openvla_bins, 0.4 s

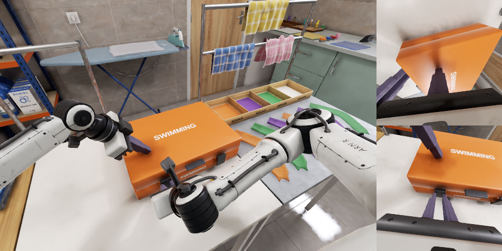R -64 194 546, -30 19 93, 89 -29 35, 20. L -143 82 585, 39 41 83, -44 -71 55, 0. Base. Head -24 40. Camera 1361, 0 -77 -64

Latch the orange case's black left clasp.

126 126 130 128 128 128 24 128 128 128 128 128 128 7 128 128 128 128 128
